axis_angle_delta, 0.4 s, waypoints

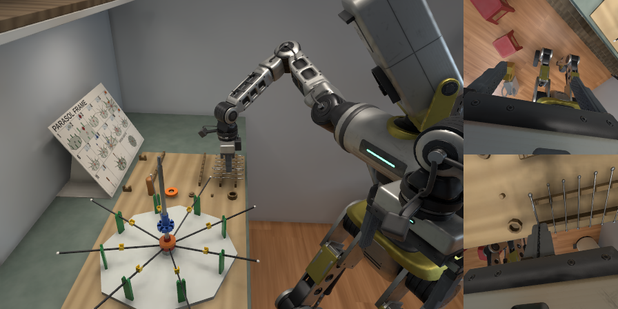R 245 -456 90, -6 2 -100, -44 -90 0, 2. L 282 199 322, 0 0 -100, 0 -100 0, 110. Base. Camera 650 372 701, -38 -77 -52, -90 43 3

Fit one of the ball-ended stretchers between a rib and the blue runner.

right position: 2.4 2.7 5.5; rotation: -0.07 0.11 0.99 24.8; gripper: 0.0
left position: 0.0 0.1 0.0
